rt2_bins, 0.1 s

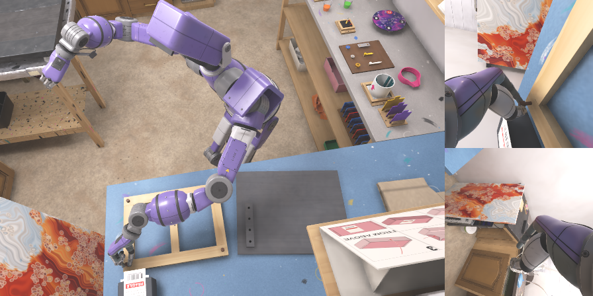R 562 -396 366, 45 -54 -71, 76 65 0, 13, tips 16 27 124, 15 67 126, 6 43 74, -10 40 66. L 721 260 50, 30 59 -75, -87 49 4, 2, tips 16 -35 124, 16 -57 125, 6 -46 63, -10 -43 56. Base. Camera 525 663 1230, -28 -41 -87, -78 62 -4

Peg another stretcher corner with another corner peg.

0 128 128 128 128 128 128 220 128 128 128 128 128 128 128 128 128 128 128 128 128 128 127 128 128 128 255 128 128 128 128 128 128 128 128 128 128 128 128 128 128 128
